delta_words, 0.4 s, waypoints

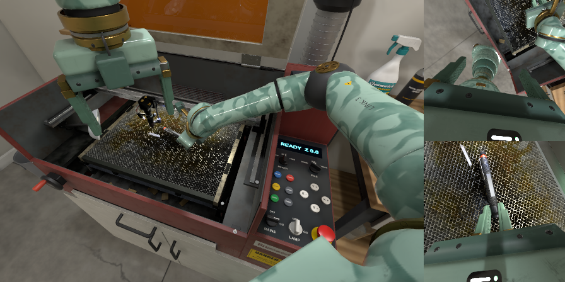R -93 502 482, -35 82 45, 56 -20 80, 16. L -130 203 248, 0 100 0, 90 0 43, 110. Camera 1394, 0 73 68, 100 0 0

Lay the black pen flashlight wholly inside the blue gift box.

R right 45 up 78 near 73 cw 5 tipright 1 close 16 L right 0 tipaway 0
